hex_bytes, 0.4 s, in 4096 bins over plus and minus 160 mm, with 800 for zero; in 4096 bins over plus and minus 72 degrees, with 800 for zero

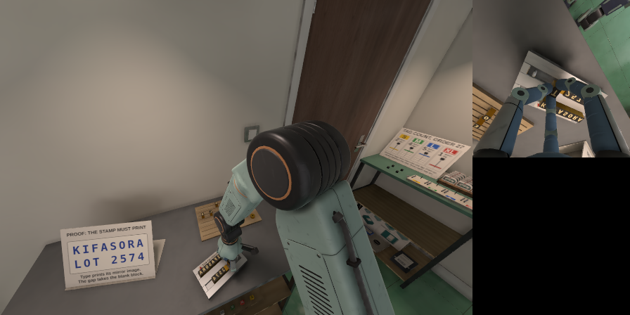R -21 670 318, 1 100 -1, -75 0 -66, 11, tips 0 -6 146, 16 8 146, -15 8 146. Base. Camera 726, 0 52 85, 100 0 0

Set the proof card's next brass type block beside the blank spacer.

7F77FE8A9800800800FFD800800800800800800800800800800800800
